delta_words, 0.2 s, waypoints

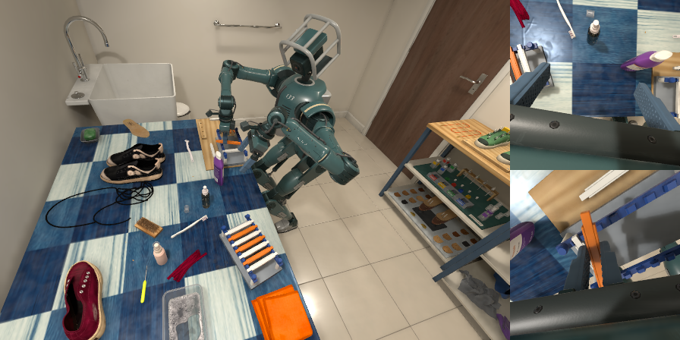R -79 726 959, 0 100 0, 3 1 100, 15. L 10 579 661, -50 86 -6, -10 1 99, 110. Base. Camera 1594, 7 69 72, 100 -10 0

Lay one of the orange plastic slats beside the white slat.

R right 17 down 5 away 3 ccw 14 close 3 L right 0 tipaway 0 B500499500
